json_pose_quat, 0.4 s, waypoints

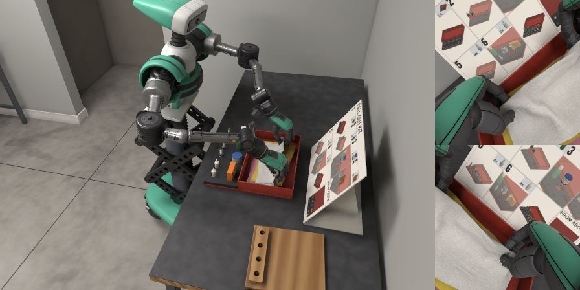R 549 -395 57, 1 9 -100, 98 17 3, 0, tips 15 44 123, 22 56 126, 4 56 125, -13 51 122, -28 53 109. L 548 -211 56, 1 -9 -100, -98 19 -3, 0, tips 16 -43 122, 21 -57 125, 4 -57 125, -12 -54 122, -28 -56 109. Base. Camera 636 -1358 975, -24 74 -63, 96 27 -5
{"right": {"position": [0.549, -0.395, 0.057], "rotation": [0.025, -0.642, -0.765, -0.038], "gripper": 0.000, "thumb": [0.015, 0.044, 0.123], "index": [0.022, 0.056, 0.126], "middle": [0.004, 0.056, 0.125], "ring": [-0.013, 0.051, 0.122], "little": [-0.028, 0.053, 0.109]}, "left": {"position": [0.548, -0.211, 0.056], "rotation": [0.023, 0.636, -0.770, 0.039], "gripper": 0.000, "thumb": [0.016, -0.043, 0.122], "index": [0.021, -0.057, 0.125], "middle": [0.004, -0.057, 0.125], "ring": [-0.012, -0.054, 0.122], "little": [-0.028, -0.056, 0.109]}, "base": [0.000, 0.000, 0.000]}

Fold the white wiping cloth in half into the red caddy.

{"right": {"gripper": 0.028, "thumb": [0.015, 0.025, 0.124], "index": [0.021, 0.069, 0.125], "middle": [0.004, 0.068, 0.125], "ring": [-0.013, 0.068, 0.122], "little": [-0.028, 0.069, 0.109]}, "left": {"gripper": 0.028, "thumb": [0.015, -0.025, 0.125], "index": [0.021, -0.067, 0.125], "middle": [0.004, -0.068, 0.125], "ring": [-0.012, -0.067, 0.122], "little": [-0.028, -0.070, 0.109]}}
